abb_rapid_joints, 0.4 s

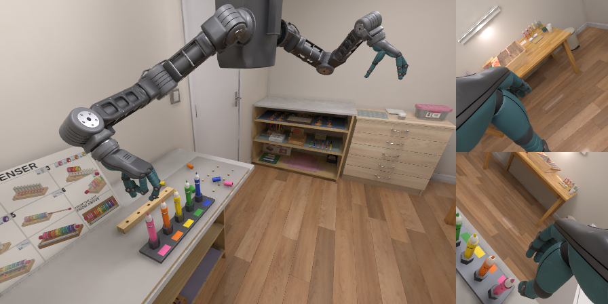R joints -44 36 66 68 92 -87 -97, 87 -725 225, 1 1 -100, 88 47 1, 40, tips 15 17 124, 24 71 125, 6 72 125, -10 40 66. L joints 50 39 -42 118 38 -97 49, 543 168 477, 0 0 -100, -100 0 0, 96, tips 15 12 123, 21 -106 124, 4 -106 125, -13 -107 122. Torso joints 728. Base. Camera 548 -961 570, -53 73 -43, 81 58 -1
T_ROB_R: MoveAbsJ [-44.1,36.0,66.2,68.5,92.1,-87.0,-97.1], vmax, fine, tool0;
T_ROB_R: g_MoveTo 40.2;
T_ROB_R: Set_thumb [14.9,16.7,124.3];
T_ROB_R: Set_index [23.6,71.5,125.2];
T_ROB_R: Set_middle [6.0,72.3,125.2];
T_ROB_R: Set_ring [-9.9,40.2,65.9];
T_ROB_L: MoveAbsJ [49.8,39.2,-42.0,117.6,37.7,-97.5,49.3], vmax, fine, tool0;
T_ROB_L: g_MoveTo 96.0;
T_ROB_L: Set_thumb [15.1,12.0,123.1];
T_ROB_L: Set_index [21.1,-105.7,124.2];
T_ROB_L: Set_middle [4.0,-106.2,125.3];
T_ROB_L: Set_ring [-12.5,-106.9,121.5];
Set_torso [728.3];
Set_base [0.0,0.0,0.0];

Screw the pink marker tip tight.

T_ROB_R: MoveAbsJ [-40.1,42.3,59.1,57.5,91.8,-92.3,-113.5], vmax, fine, tool0;
T_ROB_R: g_MoveTo 31.8;
T_ROB_R: Set_thumb [14.8,22.3,124.3];
T_ROB_R: Set_index [23.6,68.8,125.1];
T_ROB_R: Set_middle [6.0,68.6,125.2];
T_ROB_R: Set_ring [-9.9,40.2,66.0];
Set_base [0.0,-0.1,0.0];
